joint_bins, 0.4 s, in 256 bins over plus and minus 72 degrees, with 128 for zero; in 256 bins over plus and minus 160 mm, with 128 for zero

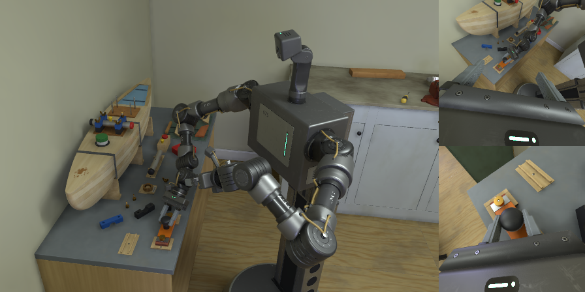R joints 47 51 -106 106 14 -33 -113, 487 -224 62, 63 38 -68, 51 -86 0, 44. L joints 78 43 -51 122 -65 18 -95, 457 86 488, 0 -82 -57, -100 1 -3, 110. Torso joints 804. Base. Camera 938 1053 1273, -41 -75 -52, -89 46 4

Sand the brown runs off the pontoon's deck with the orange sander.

128 128 128 129 128 127 128 78 128 128 128 128 128 128 128 255 128 128 128 128
